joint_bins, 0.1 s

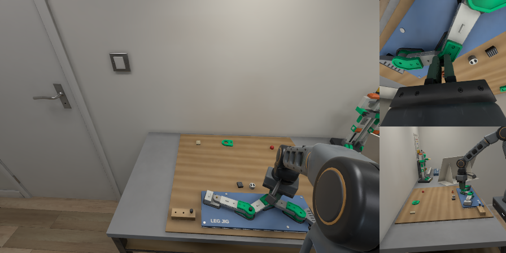R joints 17 10 120 0 50 10, 416 -106 67, 0 0 -100, 45 89 0, 10. Torso joints 356. Base. Camera 28 173 622, 82 6 -57, 7 -100 0

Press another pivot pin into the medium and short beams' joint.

128 128 128 128 128 128 65 128 128 128 128
